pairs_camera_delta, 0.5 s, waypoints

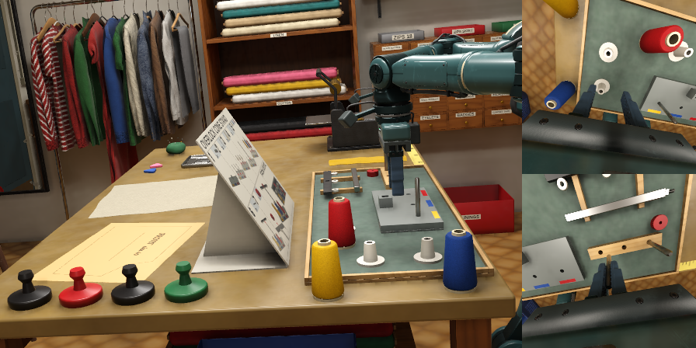R 337 -69 1667, 10 97 24, 9 -25 96, 9. L 250 20 1179, 9 97 23, 10 -24 97, 46. Base. Camera 476, -10 -97 -24

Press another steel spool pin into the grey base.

R: position x=+1 y=+49 z=-160 rotation rx=+0.3 ry=-0.1 rz=+0.4 grip=-9 | L: position x=+0 y=+0 z=+0 | base forward=+0 left=+0 turn_left=+0.0
